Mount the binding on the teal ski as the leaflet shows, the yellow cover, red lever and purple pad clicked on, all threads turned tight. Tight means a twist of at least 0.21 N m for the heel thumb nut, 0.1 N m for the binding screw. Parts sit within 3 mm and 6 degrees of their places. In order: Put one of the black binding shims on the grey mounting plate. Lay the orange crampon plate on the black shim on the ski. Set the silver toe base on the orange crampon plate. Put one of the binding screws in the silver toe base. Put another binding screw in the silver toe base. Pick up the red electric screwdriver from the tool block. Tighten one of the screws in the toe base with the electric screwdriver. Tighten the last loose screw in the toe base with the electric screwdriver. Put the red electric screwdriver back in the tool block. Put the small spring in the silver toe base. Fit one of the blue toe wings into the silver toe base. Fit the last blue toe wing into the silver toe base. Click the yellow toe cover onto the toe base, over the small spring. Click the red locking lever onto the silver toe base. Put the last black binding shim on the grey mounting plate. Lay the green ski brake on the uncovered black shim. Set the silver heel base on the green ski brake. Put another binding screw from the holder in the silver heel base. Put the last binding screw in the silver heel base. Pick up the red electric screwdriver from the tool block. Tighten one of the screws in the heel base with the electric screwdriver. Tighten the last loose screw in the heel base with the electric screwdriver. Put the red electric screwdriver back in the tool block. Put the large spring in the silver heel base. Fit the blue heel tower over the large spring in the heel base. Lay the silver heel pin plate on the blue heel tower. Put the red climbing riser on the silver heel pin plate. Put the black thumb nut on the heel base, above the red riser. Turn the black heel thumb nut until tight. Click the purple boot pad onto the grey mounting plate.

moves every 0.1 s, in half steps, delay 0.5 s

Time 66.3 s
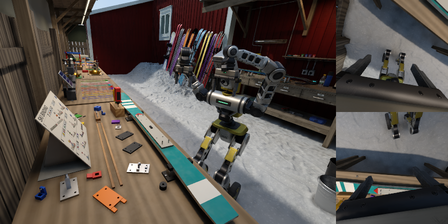C521 R529556530500600500571500429110e534528597 L578552464500600500429500571110e647519471

hold
R500496500 L500498500
R500490500e500490500 L500490500e500490500
R500480500e500478500 L500478500e500478500
R500468500e500466500 L500468500e500466500
R500460500e500460500 L500460500e500460500
R500452500e502456498 L500452500e498458500
R500450500e502456498 L500450500e496458501
R500450500e502456498 L500452500e498458500
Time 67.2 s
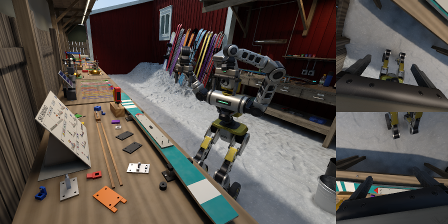C521 R529554530500600500571500429110e534525597 L578550464500600500429500571110e647517471

R500456500e500458498 L500456500e500458500
R500458500e500460500 L500458500e500458500
R500462500e498460500 L500462500e500458500
R500460500e500458500 L500460500e500458500
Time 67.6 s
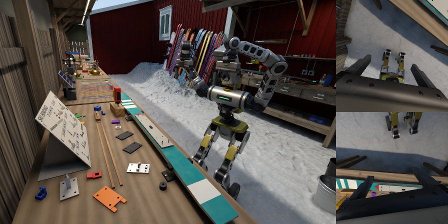C521 R529545530500600500571500429110e534519597 L578541464500600500429500571110e647510471

R500458500e500458500 L500458500e500458500
R500460500e500458500 L500458500e500458500
R500460500e500458500 L500460500e500458500
R500458500e500458500 L500458500e500458500
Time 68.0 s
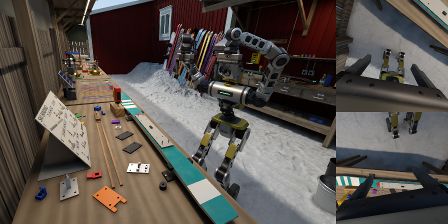C521 R529535530500600500571500429110e535507596 L578531464500600500429500571110e646499471

R500458500e500458500 L500460500e500458500
R500460500e500460500 L500460500e500458500
R500460500e500460500 L500460500e500460500
R500460500e500460500 L500460500e500460500
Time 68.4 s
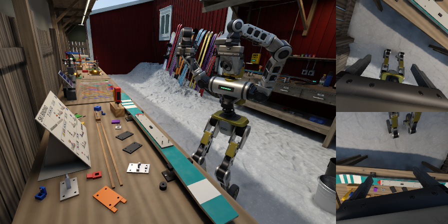C521 R529527530500600500571500429110e535501596 L578523464500600500429500571110e646492471

R500460500e500460500 L500460500e500460500
R500462500e500460500 L500460500e500460500
R500462500e500460500 L500460500e500460500
R500460500e500460500 L500460500e500460500
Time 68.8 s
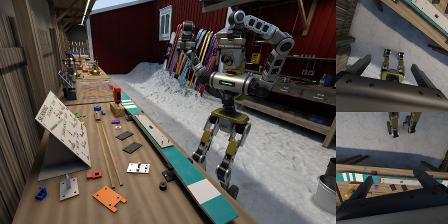C521 R529518530500600500571500429110e535492596 L578514464500600500429500571110e646483472

R500462500e498460502 L500464500e502460498
R500472500e497462504 L500474500e504460498
R500484500e497476504 L500484500e504472498
hold
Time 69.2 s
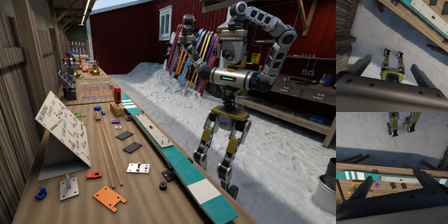C521 R529508530500600500571500429110e535481596 L578504464500600500429500571110e646472472

hold
hold
hold
B500500499
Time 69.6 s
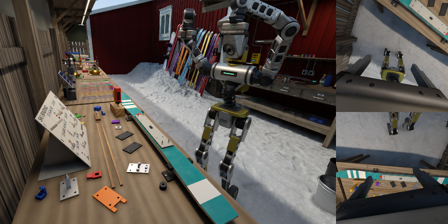C521 R529502530500600500571500429110e534473597 L578498464500600500429500571110e647464471

B500500491
B500500476
B500500460
R499500504 L496498502 B500500447
B500500437
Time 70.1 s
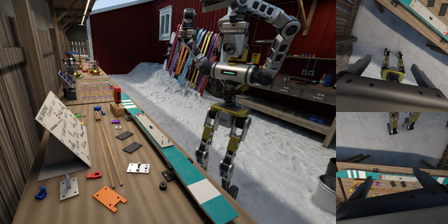C521 R529502530500600500571500429110e534474597 L578498464500600500429500571110e647465471

B500500431
B500500428
B500500431
B500500437
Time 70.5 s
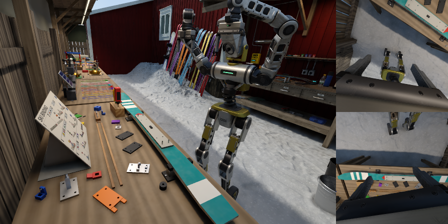C521 R528502538500600500564500423110e539474607 L571498469500600500436500577110e638465470

B500500447
B500500459
B500500474
R500498498 L502500498 B501500490
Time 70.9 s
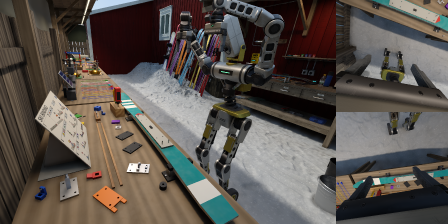C521 R527502557500600500550500413110e549474620 L557498480500600500450500587110e625465469

R499498496 B506500499
R499500496 B515500502
B527500501
B537500500
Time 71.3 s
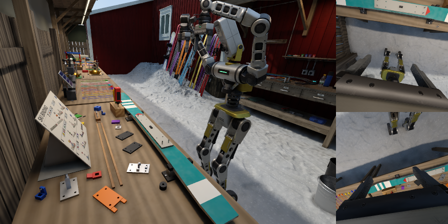C521 R529502574500600500534500406110e563474633 L545498494500600500466500594110e610465471

B546500500
B554500500
B560500500
B564500500
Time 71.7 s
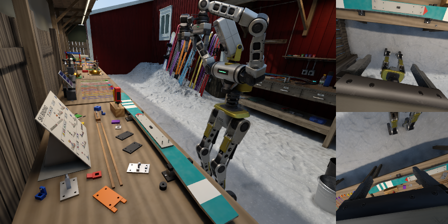C521 R528502574500600500533500406110e560473632 L543498493500600500467500594110e608464470

B567500500
B569500500
B568500500
B565500500
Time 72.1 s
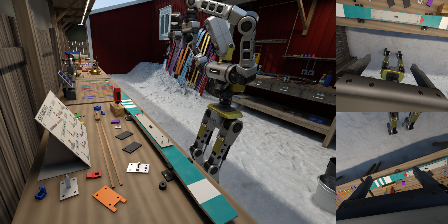C521 R510502567500600500533500406110e542473626 L525498487500600500467500594110e590465464

B561500500
B556500500
L502500500 B549500500
B540500500
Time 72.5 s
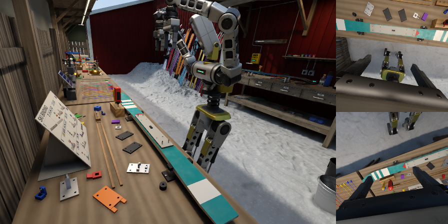C521 R482502558500600500533500406110e515473616 L498498478500600500467500594110e563465454

B531500500
B521500500
B510500500
B502500495
